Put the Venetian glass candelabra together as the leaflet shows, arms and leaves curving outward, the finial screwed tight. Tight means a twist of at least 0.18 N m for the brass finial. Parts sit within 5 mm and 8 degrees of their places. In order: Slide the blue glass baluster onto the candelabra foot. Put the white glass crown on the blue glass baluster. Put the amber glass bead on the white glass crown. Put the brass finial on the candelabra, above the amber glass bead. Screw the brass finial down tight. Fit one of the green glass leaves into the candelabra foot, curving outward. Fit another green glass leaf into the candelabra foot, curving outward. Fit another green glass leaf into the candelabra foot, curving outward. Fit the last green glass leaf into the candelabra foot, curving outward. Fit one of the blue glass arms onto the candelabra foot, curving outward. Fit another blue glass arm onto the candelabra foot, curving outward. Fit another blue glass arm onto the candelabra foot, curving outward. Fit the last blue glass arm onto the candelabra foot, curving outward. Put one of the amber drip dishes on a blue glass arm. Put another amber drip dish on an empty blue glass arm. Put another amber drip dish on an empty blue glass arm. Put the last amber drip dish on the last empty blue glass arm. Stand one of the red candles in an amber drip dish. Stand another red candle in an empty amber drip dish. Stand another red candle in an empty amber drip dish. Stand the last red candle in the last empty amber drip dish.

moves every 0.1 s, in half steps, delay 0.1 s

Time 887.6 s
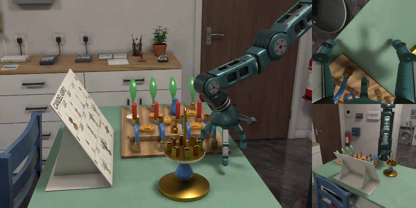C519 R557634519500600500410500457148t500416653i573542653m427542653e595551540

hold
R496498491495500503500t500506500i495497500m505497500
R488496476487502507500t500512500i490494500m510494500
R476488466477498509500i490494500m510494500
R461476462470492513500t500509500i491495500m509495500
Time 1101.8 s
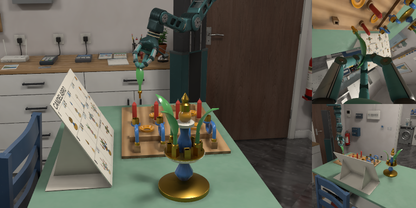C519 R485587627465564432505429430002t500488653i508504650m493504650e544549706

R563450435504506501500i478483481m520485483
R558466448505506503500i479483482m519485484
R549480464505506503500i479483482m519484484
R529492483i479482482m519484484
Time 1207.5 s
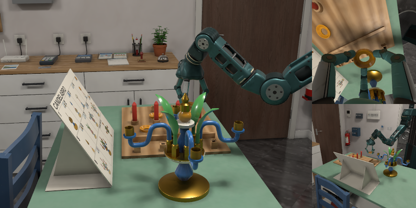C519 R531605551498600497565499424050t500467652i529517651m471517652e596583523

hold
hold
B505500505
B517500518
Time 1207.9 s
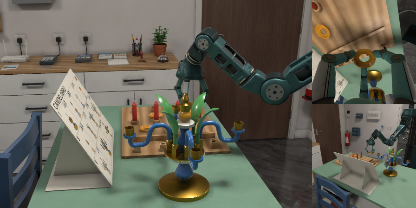C519 R531605551498600497565499424050t500467652i529517651m471517652e596583523

R498500500 B532501535
B540502546
R488508503500498498500 B538502543
B525501527
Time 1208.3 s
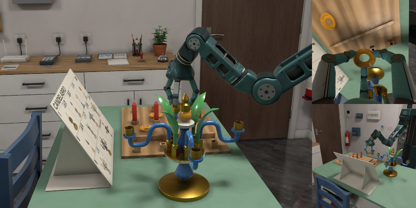C519 R519604545498600496571499429050t500467652i529517651m471517652e585583523

hold
R516488497
hold
hold
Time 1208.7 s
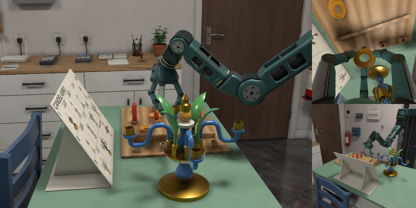C519 R510605541499600496575498434050t500467652i529517651m471517652e579583523

R493506504
hold
hold
Ri475486489m526484488
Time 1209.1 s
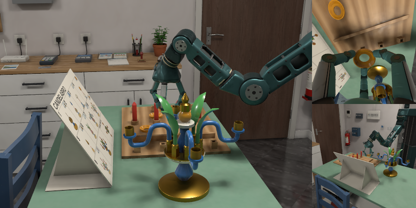C519 R510605542499600496575498433050t500467652i529517651m471517652e579583523

Rm526484488
Rm526484488
R496498501m526484488
R494480493502498500500m525484488
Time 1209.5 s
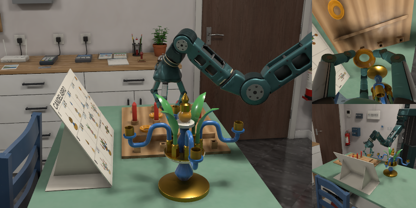C519 R511605542499600496575499433050t500467652i529517651m471517652e579583523

R498454480504494499500m525484488
R505434460503488497500m525484488
R514428442501482496500m525484488
R522438425497476497500m525484488
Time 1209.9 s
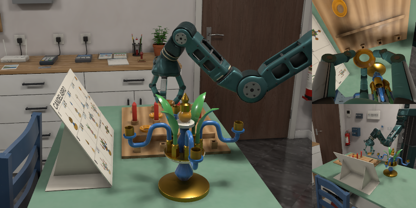C519 R511597538500600498577499437050t500467652i529517651m471517652e576580521

R531456417493472497500m525484488
R532480423493472497500m525483488
R527498437494476501500m525483488
R514508460497484505500m525483488
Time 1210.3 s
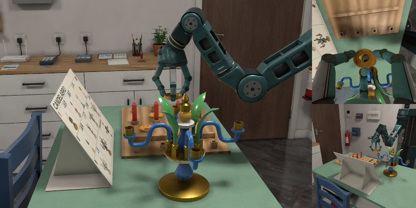C519 R516587522502600496588497452050t500467652i529517651m471517652e575578515

R502508483499492504500m525483488
R497506495m525483488
Rm525483488
Rm525483488
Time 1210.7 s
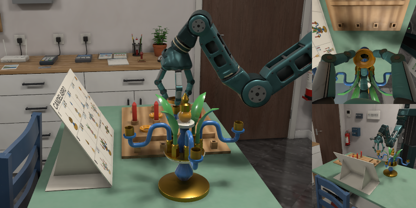C519 R518589517499600495591499459050t500467652i529517651m471517652e577581513

Rm525483488
Rm525483488
Rm525483488
R500500500500500502500m525483488
Rm525483488
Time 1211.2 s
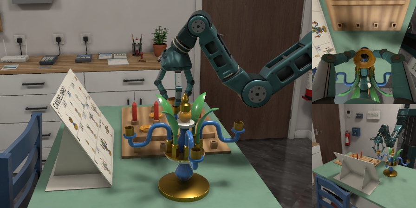C519 R517589517499600495591498459050t500467652i529517651m471517652e577581513

Rm525483488
Rm525483488
R502506502m525483488
R502512502500500498500m525483488
R502516500m525483488
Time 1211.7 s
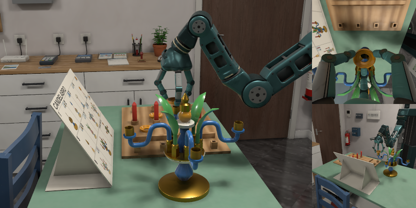C519 R518589517499600495591499459050t500467652i529517651m471517652e577582513

R500514500m525483488
R500514498m525483488
R500514498m525483488
R500518498m525483488
